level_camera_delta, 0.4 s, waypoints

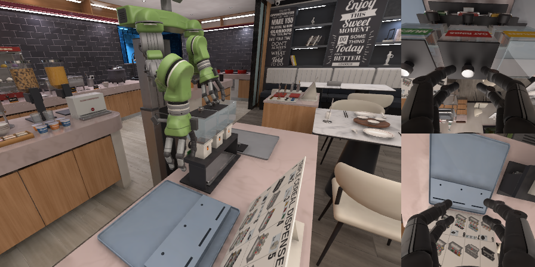R -64 288 478, 0 100 0, 31 0 95, 58, tips 19 -37 146, 18 37 147, -18 37 146, -18 -37 147. L 68 188 817, 33 92 -20, 53 -1 85, 45, tips 18 31 146, 18 -30 146, -18 -25 146, -18 25 145. Base. Camera 559, -1 39 92, 100 3 0

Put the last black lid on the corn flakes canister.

R500500500500500500501t500500500i500501500m500500500r500500500 L500497500500500500501t500500500i500499500m500495501r500506501 B500500500
